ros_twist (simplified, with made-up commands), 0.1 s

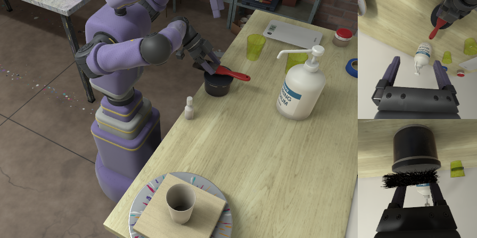R 382 62 100, 74 0 -67, 0 100 -1, 45. L 388 24 338, 38 -17 -91, -18 95 -26, 68. Camera 626 -724 801, -27 57 -77, 90 43 0

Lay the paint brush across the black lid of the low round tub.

right_twist: {linear: {x: 0.001, y: 0.000, z: -0.048}, angular: {x: 0.00, y: 0.00, z: 0.00}}
right_gripper: {position: 0.036}
left_twist: {linear: {x: 0.000, y: 0.000, z: 0.000}, angular: {x: 0.00, y: 0.00, z: 0.00}}
left_gripper: {position: 0.068}
